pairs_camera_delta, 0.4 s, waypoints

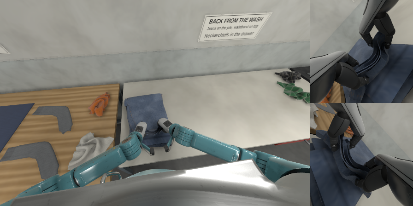R 44 156 652, -6 47 88, -53 -76 37, 5, tips 15 40 123, 22 60 125, 4 60 125. L -66 174 635, -1 47 88, -14 88 -46, 8, tips 17 -36 124, 20 -59 126, 4 -58 124. Base. Head -8 52. Camera 1524, 0 -62 -79

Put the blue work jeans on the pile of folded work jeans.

R: position x=+3 y=+14 z=-11 rotation rx=+0.0 ry=+0.0 rz=-0.1 grip=-5 thumb thumb_x=+4 thumb_y=+24 thumb_z=-12 index index_x=-2 index_y=-19 index_z=-8 middle middle_x=+0 middle_y=-9 middle_z=-4 | L: position x=+4 y=+14 z=-10 rotation rx=-0.2 ry=+0.1 rz=+0.1 grip=-8 thumb thumb_x=+2 thumb_y=-30 thumb_z=-14 index index_x=+0 index_y=+20 index_z=-8 middle middle_x=+1 middle_y=+8 middle_z=-3 | base forward=+0 left=+0 turn_left=+0.0
